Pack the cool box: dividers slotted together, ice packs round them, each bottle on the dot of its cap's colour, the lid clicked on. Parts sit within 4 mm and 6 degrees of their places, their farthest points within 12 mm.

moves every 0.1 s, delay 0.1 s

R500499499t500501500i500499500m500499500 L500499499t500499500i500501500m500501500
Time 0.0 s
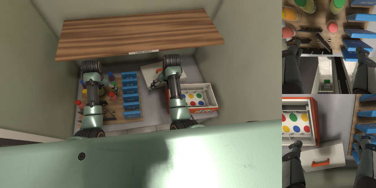C564 R534664344500600500400500490126t500425646i512574647m488574647e542620266 L443664336500600500600500510126t500575645i512426647m488426647e450619257

R506501496500500501500t500509500i500491500m500491500 L494501499500499499500t500491500i500509500m500509500
R515505493500500503500t500512500i500488500m500488500 L485504498500498498500t500488500i500512500m500512500
R525511485500500504500t500511500i500489500m500489500 L473509497500495497500t500489500i500511500m500511500
R531515477501500505500t500508499i500490499m500490499 L464514497500492496500t500492500i500511500m500511500
R529520466502500505500t500507500i500489500m500489500 L463519496500488498500t500493500i500511500m500511500
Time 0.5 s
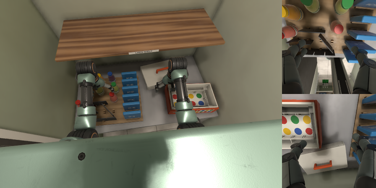C564 R543669339495600500401495490104t500438646i512560647m488560647e553622260 L434668335504600500599496516105t500562646i512440647m488440647e439620256

R524525457502500503500t500506500i500489500m500489500 L467522496500486500500t500494500i500511500m500511500
R516526452503500501500t500506500i500488500m500488500 L477521496499487501500t500494500i500511500m500511500
R511526450503500499500t500507500i500489500m500489500 L484517497499489502500t500493500i500511500m500511500
R507526450503500498500t500508500i500489500m500489500 L492510499500493502500t500493500i500511500m500511500
R505527449503500498500t500508500i500488500m500488500 L496504499t500492500i500511500m500511500
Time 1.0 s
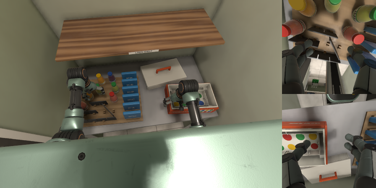C564 R551682316494600505401494490078t500448646i512543647m488543647e563624234 L423678334503600499593498536078t500552646i512457647m488457647e430620256

R504526449503500498500t500509500i500488500m500488500 L499500499t500492500i500512500m500512500
R504525448503500498500t500509500i500488500m500488500 Lt500491500i500512500m500512500
R504525448504500498500t500509500i500488500m500488500 Lt500491500i500512500m500512500
R504526447504500499500t500510500i500487500m500487500 Lt500491500i500506500m500506500
R504524450503500499500t500512500i500487500m500487500 Lt500489500i500505500m500505500
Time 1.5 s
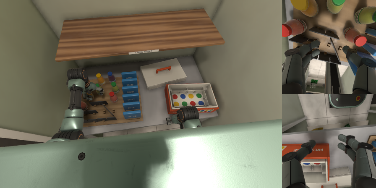C564 R553696290497599511401498490047t500462646i512525647m488525647e563616207 L422678335502600499593498536049t500539646i512473647m488473647e430620256

R505523452503500499500t500512500i500489500m500489500 Lt500488500
R504519459503500499500t500513500i500494500m500494500 Lt500496499i500505499m500505499
R503515467502500499500t500513500i500496500m500496500 Lt500485495i500513496m500513496
R502508480 Lt500495499i500503499m500503499
R501504491t500509497i500491497m500491497 Lt500486497i500508498m500508498
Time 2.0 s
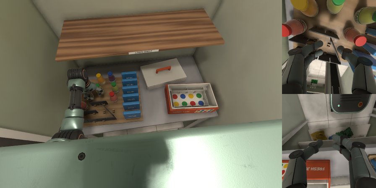C564 R555704272498599515401500490018t500480646i512515647m488515647e562608194 L422678335502600499593498536024t500523643i512482645m488482645e430620256

Rt500504500i500499500m500499500 Lt500503502i500493502m500493502
Rt500509497i500494498m500494498
Rt500515494i500490496m500490496 Lt500506502
Rt500500501i500503501m500503501
R500499499i500506502m500506502 Li500499500m500499500
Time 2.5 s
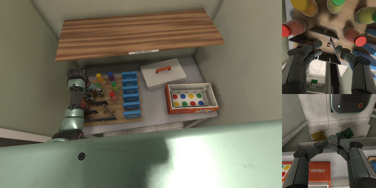C564 R555705271498599515401500490000t500493642i512506644m488506644e562608194 L422678335502600499593498536032t500525645i512476647m488476647e430620256

L500498498
R500499499
hold
Rt500499500
hold
B500499499
B499493492
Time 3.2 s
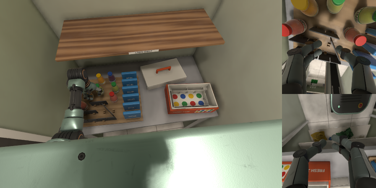C564 R555705271498599515401500490012t500485646i512514647m488514647e563608194 L422678335502600499593498536033t500525645i512475647m488475647e430620256

L501499499 B498483479
B496470463
B494459450
B492449439
B491443430
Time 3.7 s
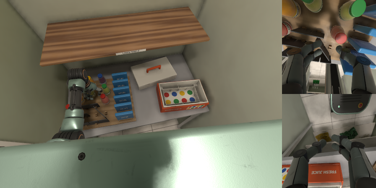C564 R556704271499599515401500490012t500485646i512514647m488514647e568608192 L424678334503600499593498536033t500525645i512475647m488475647e436620257

R502499498 B490439424
B489437422
B489438423
B489441426
B491447434
